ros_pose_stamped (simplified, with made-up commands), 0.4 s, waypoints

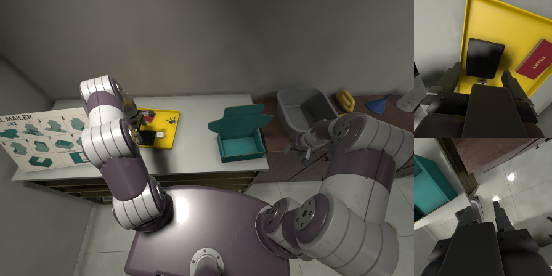R 395 -329 1002, 15 -1 -99, -5 -100 0, 48. L 443 436 924, -2 1 -100, 99 14 -1, 94. Base. Head 9 59. Camera 9 9 1675, 51 8 -86, 15 -99 0
right_pose: {position: {x: 0.3949, y: -0.3292, z: 1.0015}, orientation: {x: 0.997, y: -0.023, z: 0.074, w: 0.002}}
right_gripper: {position: 0.0483}
left_pose: {position: {x: 0.4433, y: 0.4356, z: 0.9240}, orientation: {x: -0.657, y: -0.754, z: 0.001, w: 0.010}}
left_gripper: {position: 0.0939}
base: {forward: 0.0000, left: 0.0000, turn_left: 0.000}
head: {pan: 0.152, tilt: 1.028}

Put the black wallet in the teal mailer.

right_pose: {position: {x: 0.3961, y: -0.3266, z: 1.0019}, orientation: {x: 0.997, y: -0.023, z: 0.074, w: 0.003}}
left_pose: {position: {x: 0.4414, y: 0.4297, z: 0.8801}, orientation: {x: -0.659, y: -0.751, z: -0.035, w: -0.027}}
left_gripper: {position: 0.0940}
base: {forward: -0.0001, left: 0.0000, turn_left: 0.000}
